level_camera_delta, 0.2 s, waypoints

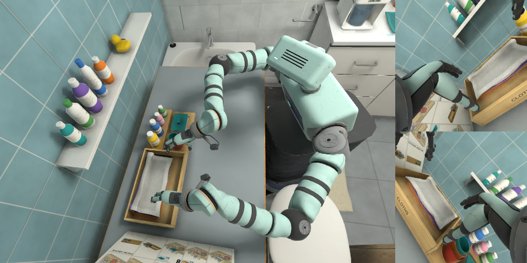R -158 737 344, -33 94 -6, -93 -34 -17, 79, tips 13 -7 104, 18 85 105, 4 85 105. L -187 736 150, -33 94 3, 94 34 -9, 78, tips 13 6 104, 18 -84 105, 3 -85 106. Base. Camera 1693, -10 86 49, 99 11 0

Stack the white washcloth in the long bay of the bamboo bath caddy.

R525493503501499497501t500500500i500500500m500500500 L524493502500500498501t500500500i500498499m500500500 B500500500
